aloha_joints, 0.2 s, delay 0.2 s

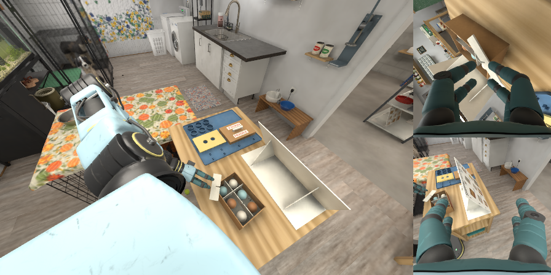R joints 12 41 22 113 -87 90 -127, 476 -286 392, 47 73 -49, 84 -55 -2, 112, tips 19 -66 131, 19 66 131, -19 66 131, -19 -66 131. L joints 31 97 -105 123 50 29 -41, 265 261 110, 55 -65 -52, 11 68 -73, 19, tips 19 18 131, 19 -18 131, -19 -18 131, -19 18 131. Torso joints 849. Base. Head 52 49. Camera 100 61 706, 41 52 -75, 78 -62 0
[0.544, 1.694, -1.837, 2.143, 0.868, 0.499, -0.720, 0.17, 0.019, 0.018, 0.131, 0.019, -0.018, 0.131, -0.019, -0.018, 0.131, -0.019, 0.018, 0.131, 0.205, 0.714, 0.391, 1.967, -1.519, 1.574, -2.224, 1.00, 0.019, -0.066, 0.131, 0.019, 0.066, 0.131, -0.019, 0.066, 0.131, -0.019, -0.066, 0.131, 0.849, 0.000, 0.000, 0.000, 0.899, 0.852]

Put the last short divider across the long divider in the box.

[0.462, 1.533, -1.894, 1.898, 0.820, 0.908, -0.471, 0.17, 0.019, 0.018, 0.131, 0.019, -0.018, 0.132, -0.019, -0.018, 0.132, -0.019, 0.018, 0.131, 0.206, 0.714, 0.391, 1.966, -1.519, 1.574, -2.224, 1.00, 0.019, -0.066, 0.131, 0.019, 0.066, 0.131, -0.019, 0.066, 0.131, -0.019, -0.066, 0.131, 0.849, 0.000, 0.000, 0.000, 0.899, 0.852]
